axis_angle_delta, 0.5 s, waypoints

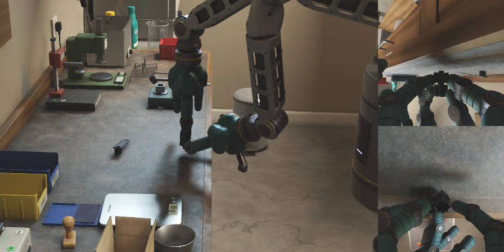R 714 -106 83, 0 -1 -100, 2 -100 1, 44, tips 0 -37 232, 37 156 214, 0 35 234, -37 164 206. L 680 -72 45, 62 -60 -50, 70 71 1, 20, tips 0 26 231, 37 -123 233, 0 -23 234, -37 -124 232. Camera 656 1803 910, 2 -92 -39, -100 -3 2

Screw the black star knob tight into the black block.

right position: 0.0 -0.3 0.3; rotation: 0.00 0.01 1.00 59.0; gripper: 4.4; thumb: 0.0 0.0 0.0; index: 0.0 0.9 -0.8; middle: 0.0 0.0 0.0; ring: 0.0 -0.1 0.1
left position: 0.0 0.0 0.0; gripper: 0.5; thumb: 0.0 -0.7 -0.2; index: 0.0 0.1 0.0; middle: 0.0 1.2 -0.4; ring: 0.0 0.0 0.0
